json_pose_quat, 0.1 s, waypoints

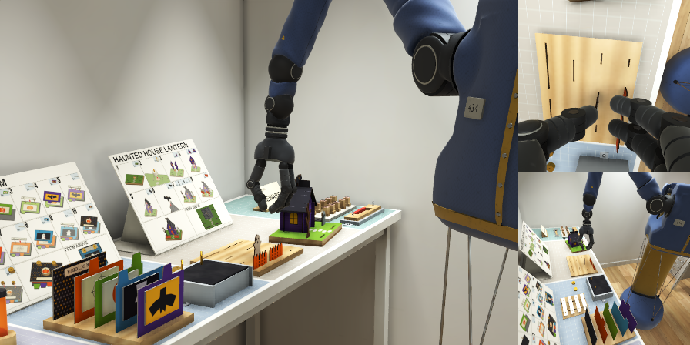R 297 -681 132, 13 5 -99, -61 79 -4, 12, tips 0 -18 176, 15 16 178, -15 17 178. Base. Camera 1143 1126 551, -41 -90 -17, -91 41 0
{"arm": {"position": [0.297, -0.681, 0.132], "rotation": [0.072, -0.325, 0.943, 0.004], "gripper": 0.012, "thumb": [0.000, -0.018, 0.176], "index": [0.015, 0.016, 0.178], "middle": [-0.015, 0.017, 0.178]}, "base": [0.000, 0.000, 0.000]}

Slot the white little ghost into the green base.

{"arm": {"position": [0.337, -0.675, 0.105], "rotation": [0.072, -0.317, 0.944, 0.050], "thumb": [0.000, -0.017, 0.176]}}
